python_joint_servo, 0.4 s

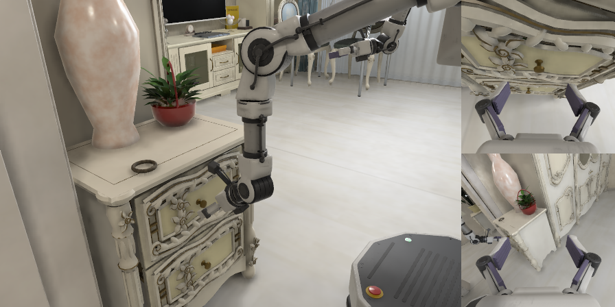R joints 109 42 94 87 -70 27, 597 -344 443, 65 75 -14, 70 -66 -28, 96. L joints 72 19 75 150 -59 18, 583 373 126, 80 -14 -59, -3 -98 18, 96. Torso joints 573. Camera -53 1012 687, 60 -68 -41, -76 -65 -3
right.servo_j([1.905, 0.737, 1.642, 1.513, -1.218, 0.476])
right.gripper.move(0.096)
left.servo_j([1.259, 0.325, 1.315, 2.616, -1.026, 0.308])
left.gripper.move(0.096)
torso.move(0.573)

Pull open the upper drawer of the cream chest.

left.servo_j([1.193, 0.273, 1.091, 2.616, -0.881, 0.417])
left.gripper.move(0.041)
